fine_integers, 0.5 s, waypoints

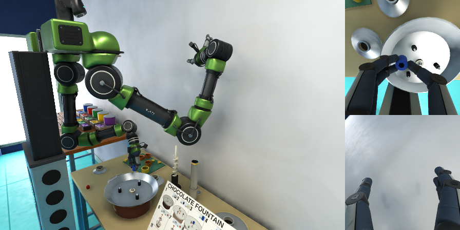R 566 -244 860, 62 73 29, 33 -58 75, 126, tips 0 -75 146, 12 74 147, -12 74 147. L 304 -23 202, -2 4 -100, -11 -99 -4, 16, tips 0 17 145, 12 -16 146, -12 -15 146. Base. Camera -207 -907 810, 65 71 -28, 74 -67 2
56606,-24439,85989,11785,14278,25069,12610,0,-7485,14559,1152,7367,14673,-1151,7366,14673,30427,-2295,20188,-30973,1699,413,1559,0,1702,14476,1152,-1639,14642,-1152,-1495,14596,0,0,0

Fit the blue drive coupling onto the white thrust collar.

56616,-24479,85980,11922,14440,24978,12610,0,-7483,14560,1151,7360,14675,-1152,7360,14675,24967,-8757,16344,-30386,6684,201,168,0,868,14184,1151,-794,14343,-1152,-899,14398,13,0,-2
